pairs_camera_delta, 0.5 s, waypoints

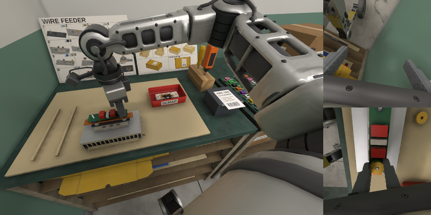R -136 10 404, 0 71 70, -47 -62 62, 24. L -313 320 -90, 0 71 70, -86 36 -36, 110. Base. Head -30 45. Camera 409, 0 -71 -70

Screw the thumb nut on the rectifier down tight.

R: position x=+0 y=+3 z=+3 rotation rx=-0.1 ry=+32.1 rz=+31.8 grip=-24 | L: position x=+0 y=-1 z=+1 rotation rx=-0.1 ry=+0.0 rz=+0.0
